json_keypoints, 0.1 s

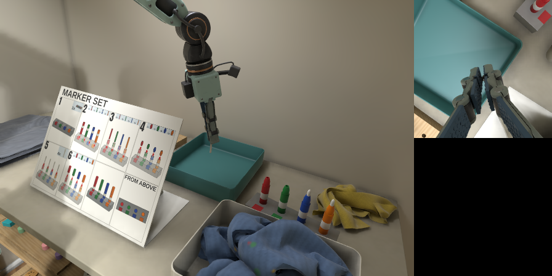R 586 -199 181, 19 -16 -97, -68 -73 -1, 6. Base. Camera -10 -490 494, 80 41 -44, 48 -87 6
{"arm": {"points": [563.4, -179.7, 297.0, 594.7, -189.2, 180.8, 577.0, -208.3, 180.5]}, "base": [0.0, 0.0, 0.000]}

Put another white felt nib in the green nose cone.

{"arm": {"points": [557.4, -231.6, 300.9, 589.5, -241.0, 184.9, 572.3, -260.9, 184.7]}, "base": [0.0, -0.1, 0.000]}
